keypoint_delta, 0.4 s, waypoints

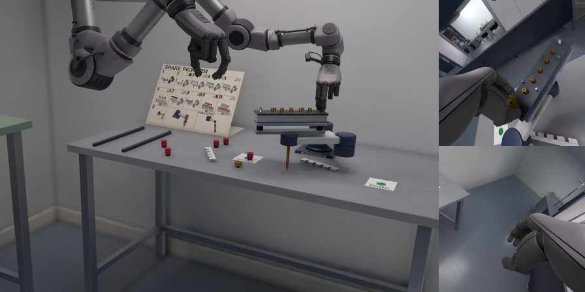R -20 156 1120, 1 100 0, 89 -1 -46, 32, tips 15 23 124, 23 71 125, 5 71 125, -11 40 66, -27 37 59. L 352 329 1646, 1 100 0, 27 0 96, 19, tips 16 -29 124, 22 -63 125, 5 -64 125, -12 -43 55, -28 -40 51. Base. Camera 564, 1 28 96, 100 -3 0

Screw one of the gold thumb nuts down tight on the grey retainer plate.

R500500500496500502504500498t500499500i500499500m500500500r500501499l500500500 L501501500497500485500500515t501481494i499508497m500510496r500500500l500501501 B500500500
